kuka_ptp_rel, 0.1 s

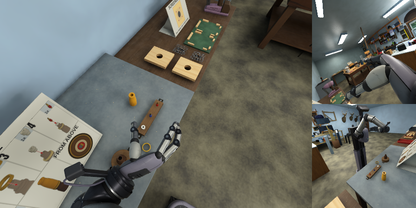R joints 150 -13 6 93 107 115 17, 457 -255 372, 29 -95 -7, -90 -30 31, 81, tips 13 -10 103, 18 89 104, 3 90 105, -11 90 102. Torso joints 769. Base. Camera 408 -141 689, 20 -46 -87, -89 -46 4

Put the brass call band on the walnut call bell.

SET_base({forward 2.7, left 8.9, turn_left -0.39})
